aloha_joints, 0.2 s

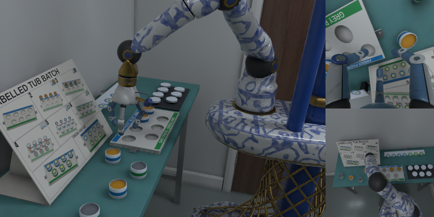R joints -54 40 -34 99 29 46 -28, 495 238 81, 6 1 -100, 81 58 5, 60, tips 0 -38 146, 33 19 147, -33 19 147. Torso joints 501. Base. Camera 216 1181 578, 15 -91 -40, -98 -18 6
[-0.944, 0.706, -0.594, 1.726, 0.502, 0.808, -0.493, 0.42, 0.000, -0.038, 0.146, 0.033, 0.019, 0.147, -0.033, 0.019, 0.147, 0.501, 0.000, 0.000, 0.000]

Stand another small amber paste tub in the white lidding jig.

[-0.942, 0.755, -0.545, 1.610, 0.467, 0.871, -0.538, 0.42, 0.000, -0.038, 0.146, 0.032, 0.019, 0.146, -0.033, 0.019, 0.147, 0.501, 0.000, 0.000, 0.000]
